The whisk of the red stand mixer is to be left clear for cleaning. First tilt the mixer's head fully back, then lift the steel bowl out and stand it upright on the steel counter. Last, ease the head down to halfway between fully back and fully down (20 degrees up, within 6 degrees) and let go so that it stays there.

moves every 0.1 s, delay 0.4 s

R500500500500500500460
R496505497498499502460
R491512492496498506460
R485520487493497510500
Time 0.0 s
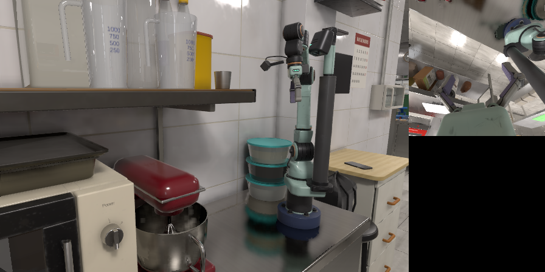C509 R566508447506599492519507598092e593485505

R481525484491496512460
R479529481490496513460
R474534480489495515460
R468539479490494517470
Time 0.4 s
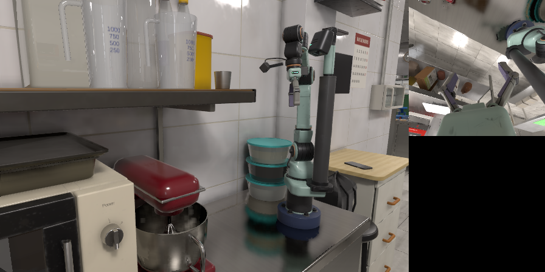C509 R563511445501599488516511598065e593485507

R462543480492493519500
R459544481496493520500
R456544484500494520500
R454543487504494520500
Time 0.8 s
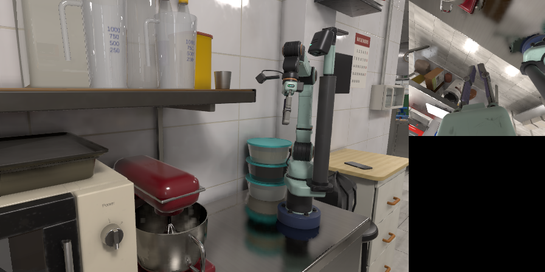C509 R555522438485596476508525596000e597485508

R455541487506495520500
R459538485507495521500
R464535481506495522500e484507466
R468533479506495522500
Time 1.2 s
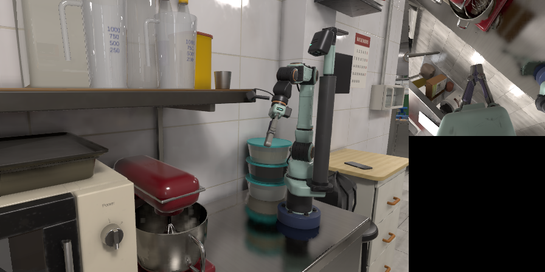C509 R540538432466590472494527596000e594485503

R471531477505495522500
R473529476505495522500
R476528474504494523500
R478526475504495522500
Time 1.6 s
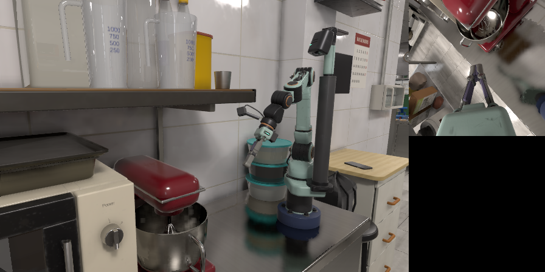C509 R527550427447581476483517597000e588487492

R482522478503495520500
R486517482502496516500
R491511488
R495505494501499505500
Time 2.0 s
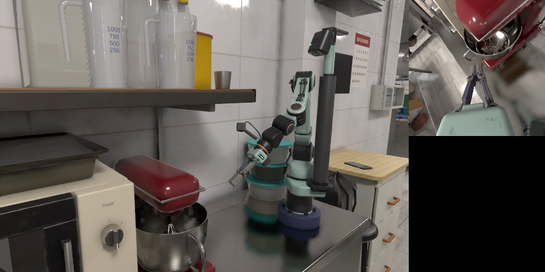C509 R518560418429566476474506596000e583493478

hold
hold
hold
R495507499498501505500
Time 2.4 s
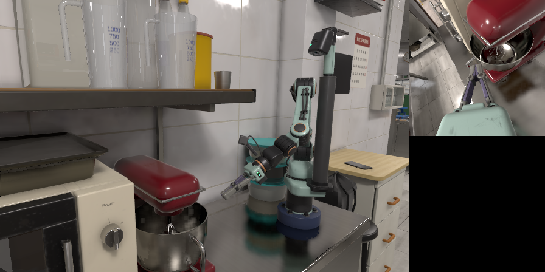C509 R514565413421556475470500595000e581497471

R490513499497502510500
R484520498495502516500
R480523498494502520500
R479525498494502522500
R479525499494502522500
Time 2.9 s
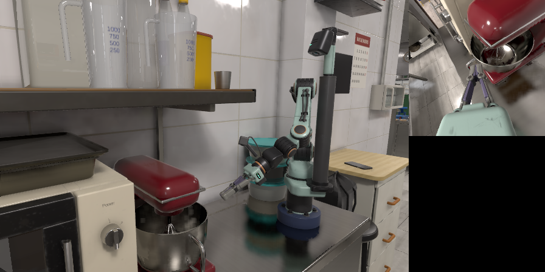C509 R513566413419553475471500596000e580499468

R479522500494502519500
R478518502495501515500
R476511506497501510500
R475506509
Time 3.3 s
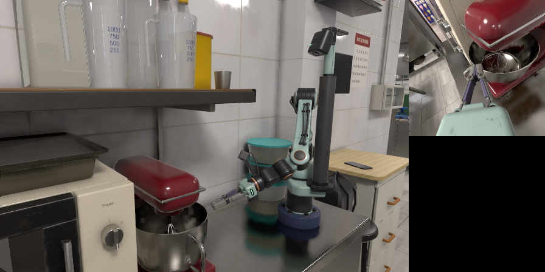C509 R506574413409532475474499596000e577511455

R475502511
R476499511
R484492507
R492484504499501501500
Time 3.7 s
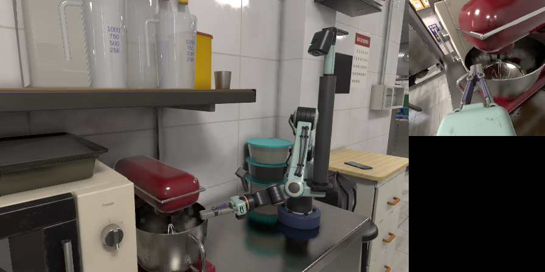C509 R498580414404515476475500597000e573521449

R498476501499502502500
R498467501499503503500
R497461501500503503500
R497458502500503502500
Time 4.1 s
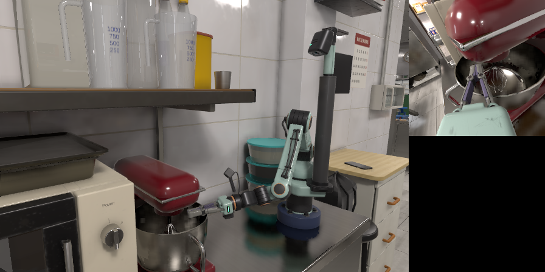C509 R492579417404514476475500597000e570521451

R496455503500504503500
R495453504499504503500
R494453505499504503500
R493452507499504504500
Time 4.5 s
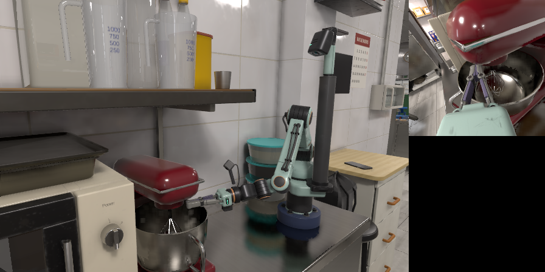C509 R491571418403511478478500598000e572516453

R492453509500504505500
R491454510500505505500
R490457511500504505500
R490460512500504505500
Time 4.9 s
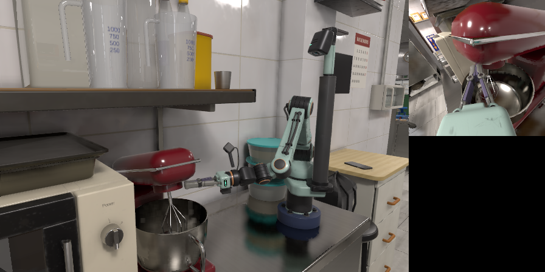C509 R489557419402509483483500599000e574509459

R490465512500503505500
R490469512500503504500
R491474511500503504500
R493480509500503503500
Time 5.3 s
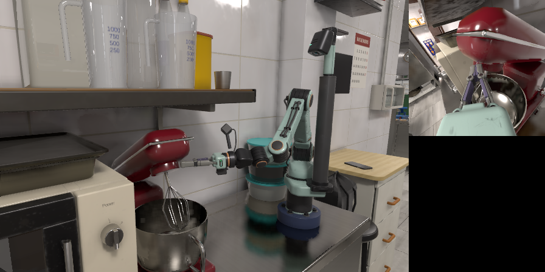C509 R486544423401505488488500599000e575504463

R495488506
hold
hold
R511498499500501501535
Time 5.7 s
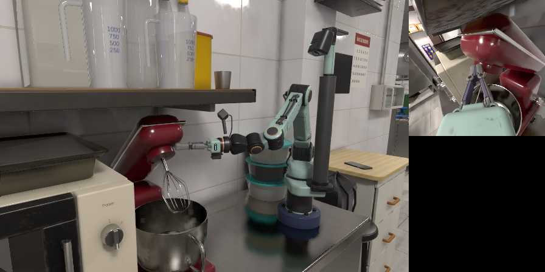C509 R483535427400502491491500600000e575502466

R523501497499501499500
R530507500497503493500
R527515505496505486500
R520518510494507481500
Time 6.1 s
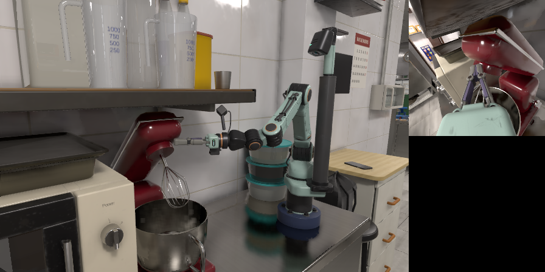C509 R483533427400501492492500600000e575501467

R514518513493508479500
R511517515493508479500
R510516515493508479500
R509516514492509479500
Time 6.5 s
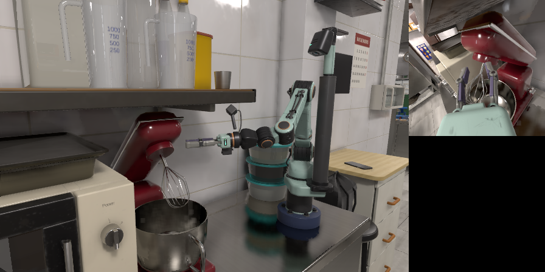C509 R492536428401513497497506600035e579498469

R508518511492510480500
R507519508492512481500
R506520506493514483500
R505521504493515484500
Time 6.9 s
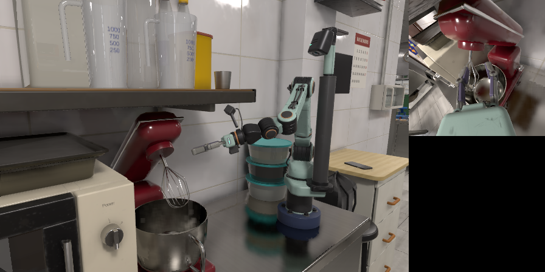C509 R496542433407537504510514598035e580495474

R505522501494516485500
R505523499494517485500
R504523497494518486500
R504523496494519487500
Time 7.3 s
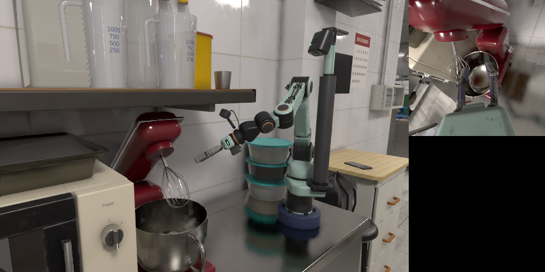C509 R498548436419557513529519594035e578496473

R503523495495520488500
R503523495495520488500
R503524494496520489500
R503524493496520489500
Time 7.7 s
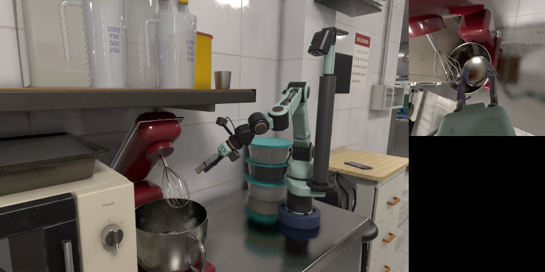C509 R500556435433571524551519584035e573502467

R502525491496520489500
R502524490496521490500
R502524490496520490500e489553473
R502521490497518492500e489547480
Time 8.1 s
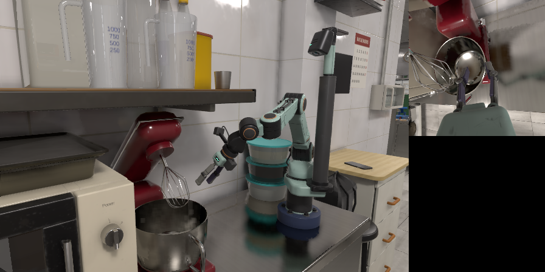C509 R501564433451580534572515568035e568512458

R502517491498515493500
R502511495499510495500
R501506498
hold
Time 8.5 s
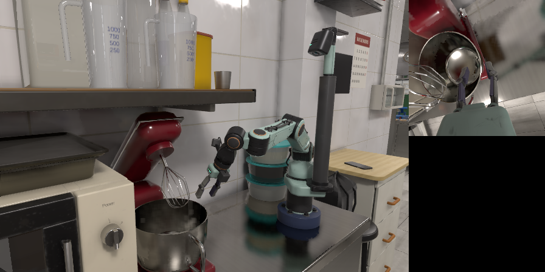C509 R501573430470587540587509548035e564529449

hold
hold
R498508503
R496515507
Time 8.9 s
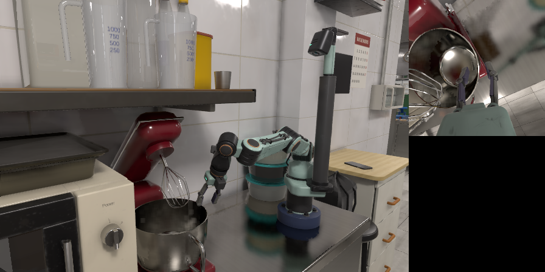C509 R502575428477588541592505540035e561535448

R495522510
R495523511
R495524511
R495522510e491495508
R497515507
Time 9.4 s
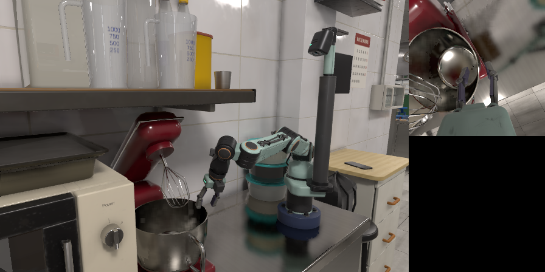C509 R500580430477588541592505540035e560536448

hold
R500502500500499500500
hold
hold
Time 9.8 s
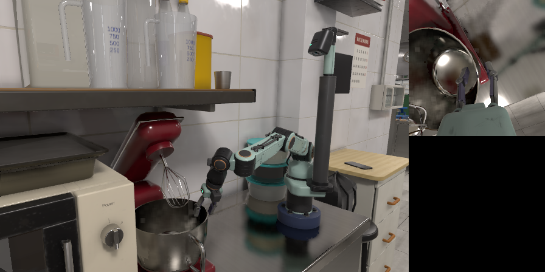C509 R499587434477588541592505540035e558535450

R500500500500500500465
hold
hold
hold
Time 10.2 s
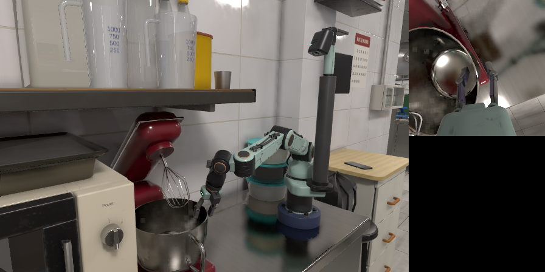C509 R499588434477588541591505541035e557534451

hold
hold
R500499500
R500496500
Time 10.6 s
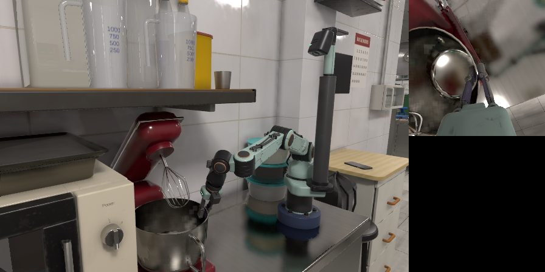C509 R499588434477588541591505541003e557534451

R501491500
R500487500
R499485499
R499488498
R499491498
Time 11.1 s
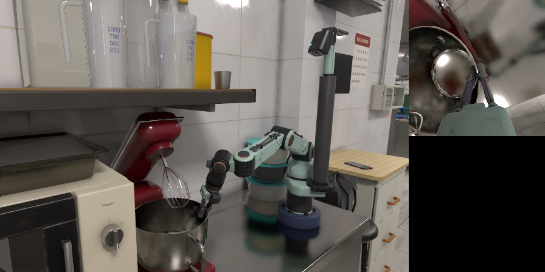C509 R499587434478588542591504541003e558534450

hold
hold
R499498498498500503500
hold
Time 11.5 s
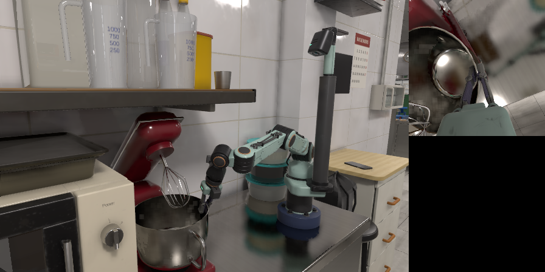C509 R499584434478588542591503540003e559533450

hold
hold
R510498503499503502500
R523498508499505502500e507469512
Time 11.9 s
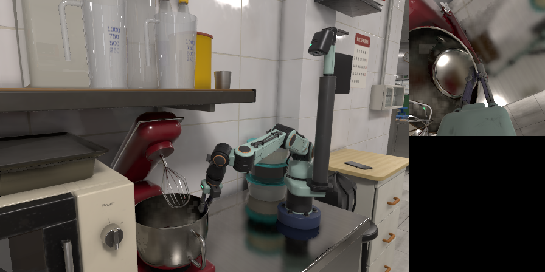C509 R499583434477588541591504541003e559533451

R539498513499508502500e510453521
R548497516499509502500e511449527
R553497518498510502500e509453530
R555497519498510502500e508459531
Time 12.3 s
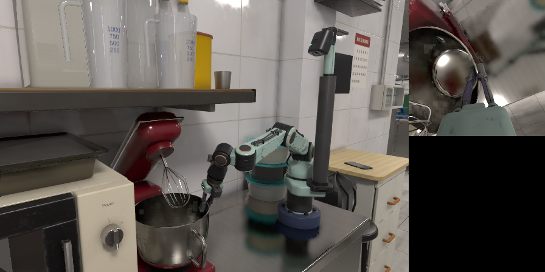C509 R501584435478588542592505539003e559532451

R556498520498510502500e507466529
R556498521499511502500e508471527
R556498521499511501500e508475525
R556498521499511501500e509478524
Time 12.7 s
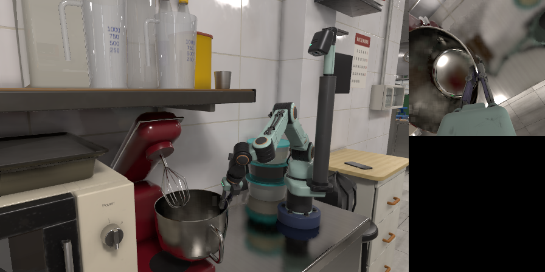C509 R519583441483588544596505527003e562513461

R556499520499511501500e509480522
R554501520499511502500e508483520
R548509518500510502500e503490514
R540517516500508502500e497497507
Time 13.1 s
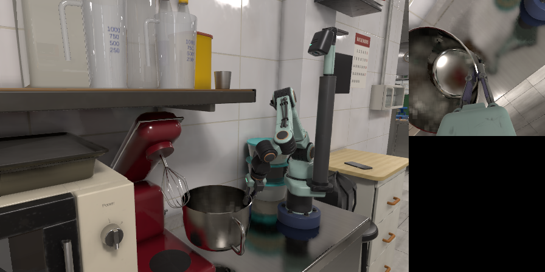C509 R539583448488588545599505515003e565504471

R528525511500506501500e491505498
R518528506e488511493
R509525503e489512490
R504519501e492510490
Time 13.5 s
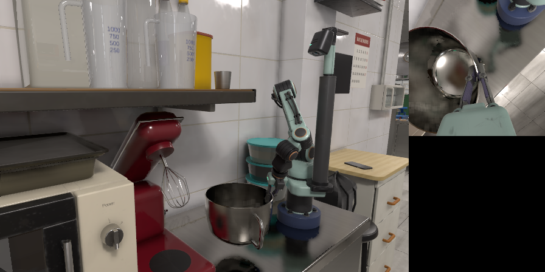C509 R556586454493588547600506503003e566500476

R500513500e496507493
R500509500e498505494
Re500503496
hold
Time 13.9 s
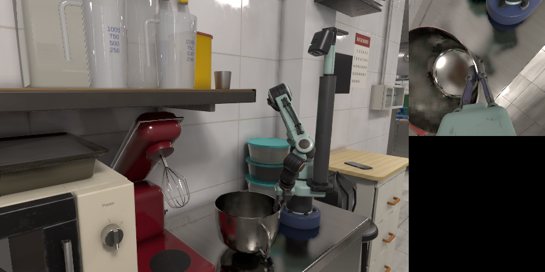C509 R560595456495588547600505500003e561503474

hold
R499501500500501499540
R499501500500501499540
R500500500500500500540
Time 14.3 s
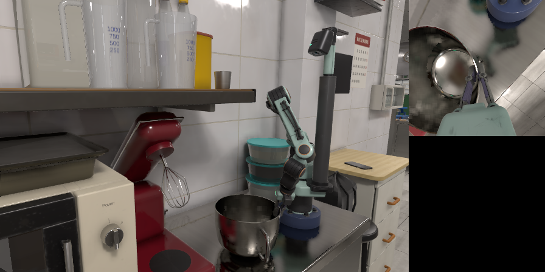C509 R560597456494588547600506500003e561505473

R501498498500500500540
R501489494500500500540
R500480489500500500540
R496469484500498502500
R490464481499496504500
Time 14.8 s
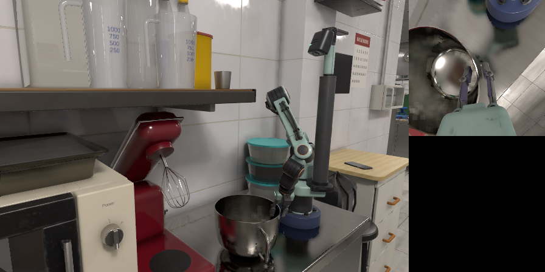C509 R560598456495588547600506500043e560505473

R475465482499491508500
R462470485498487512500
R452474488498485515500
R448476490498484517500
